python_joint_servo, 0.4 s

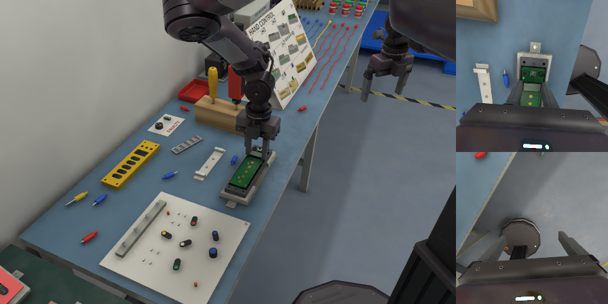R joints -9 0 -5 102 -6 -93 11, 402 -186 937, 0 0 -100, 0 -100 0, 110. L joints 52 39 -101 80 -49 -22 81, 392 211 832, 0 0 -100, -70 -71 0, 38. Torso joints 945. Base. Camera -353 550 1493, 74 -25 -63, -33 -94 -1
right.servo_j([-0.160, 0.007, -0.085, 1.785, -0.112, -1.625, 0.197])
right.gripper.move(0.110)
left.servo_j([0.906, 0.688, -1.761, 1.398, -0.855, -0.392, 1.407])
left.gripper.move(0.038)
torso.move(0.945)
base.move(0.000, 0.000, 0.000)

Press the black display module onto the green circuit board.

right.servo_j([-0.161, 0.008, -0.085, 1.786, -0.112, -1.624, 0.197])
left.servo_j([0.904, 0.689, -1.762, 1.399, -0.855, -0.393, 1.407])
left.gripper.move(0.053)
